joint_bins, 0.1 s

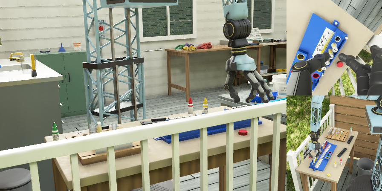R joints -5 68 0 105 21 2 -25, 665 55 116, 10 2 -100, 98 15 10, 23, tips 0 -25 176, 30 103 172, 0 22 178, -30 103 173. Torso joints 880. Camera 1372 -1140 432, -72 66 -21, 68 73 -5

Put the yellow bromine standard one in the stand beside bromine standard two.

138 125 131 136 123 123 124 43 128 128 128 128 132 125 128 128 128 128 132 125 128
